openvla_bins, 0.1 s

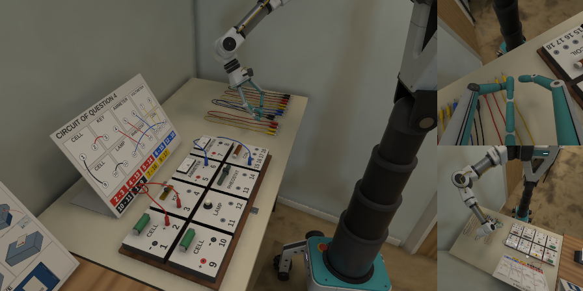R 162 -118 1191, 51 83 23, -86 50 9, 19, tips 0 0 197, 24 13 200, 18 -10 178. Base. Camera 711, 0 -80 -60

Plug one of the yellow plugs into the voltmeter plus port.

130 133 139 125 128 124 27 128 128 128 128 128 128 128 128 128 128 128 128
